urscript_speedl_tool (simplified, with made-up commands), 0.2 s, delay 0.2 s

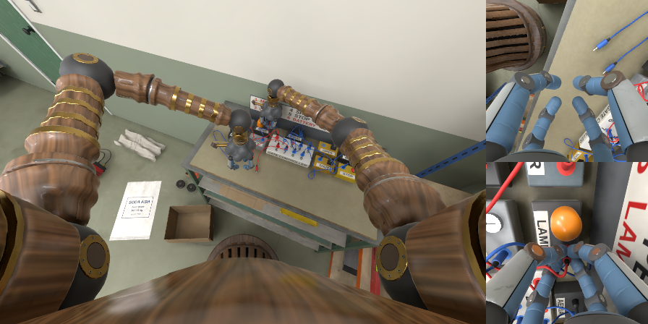R 161 829 750, 1 99 10, 93 -5 37, 6, tips 0 -10 178, 10 1 178, 1 15 180, -15 -3 180. L -9 728 414, 1 100 -1, -71 1 70, 34, tips 0 27 179, 26 0 179, 0 -27 179, -26 0 179. Base. Head 0 60. Camera 919, 0 87 50, 100 0 0

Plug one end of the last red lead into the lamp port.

right: speedl(in_tool([-0.013, 0.010, 0.005, 0.00, 0.00, 0.00]), a=5)
right: rq_move(255)
right: set_thumb([0.000, 0.000, 0.000])
right: set_index([0.000, 0.000, 0.000])
right: set_middle([0.000, 0.000, 0.000])
right: set_ring([0.000, 0.000, 0.000])
left: speedl(in_tool([0.000, 0.000, 0.000, 0.00, 0.00, 0.00]), a=5)
left: rq_move(211)
left: set_thumb([0.000, 0.000, 0.000])
left: set_index([0.000, 0.000, 0.000])
left: set_middle([0.000, 0.000, 0.000])
left: set_ring([0.000, 0.000, 0.000])
set_base([0.002, 0.000, 0.00])
set_head([0.00, 0.00])
